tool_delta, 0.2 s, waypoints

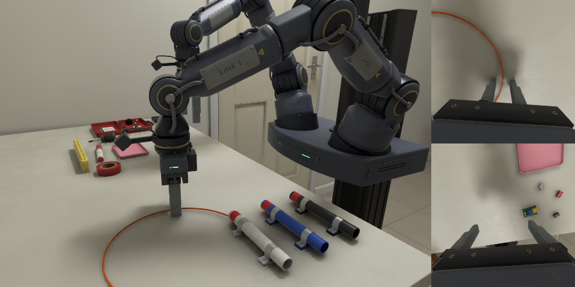R -78 173 813, 0 100 0, -39 0 92, 110. L -84 293 500, 0 100 0, -20 0 98, 30. Camera 305, 0 31 95, 100 1 0

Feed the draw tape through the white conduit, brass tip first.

R500500500 L501500501500500500470
